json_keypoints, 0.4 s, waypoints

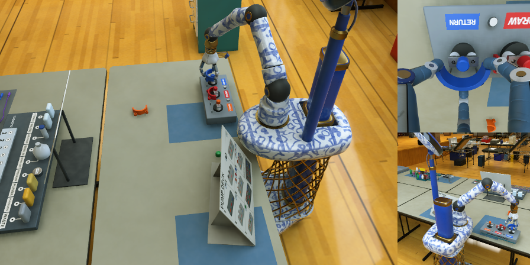R 299 -436 921, 2 0 -100, 53 85 1, 65, tips 0 -46 147, 41 20 147, -26 15 149. Base. Camera 533 1178 2166, -7 -68 -73, -99 12 -1
{"arm": {"points": [296.4, -435.7, 1041.2, 276.8, -472.0, 920.8, 321.4, -400.0, 921.6], "thumb": [0.0, -45.9, 146.7], "index": [40.6, 20.3, 146.6], "middle": [-25.8, 14.8, 149.3]}, "base": [0.0, 0.0, 0.000]}

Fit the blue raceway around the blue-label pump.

{"arm": {"points": [296.4, -435.1, 1017.1, 281.2, -465.4, 896.8, 318.3, -405.9, 897.5], "thumb": [0.0, -44.2, 146.8], "index": [37.7, 23.1, 146.6], "middle": [-15.7, 8.7, 146.2]}, "base": [0.1, 0.2, 0.000]}
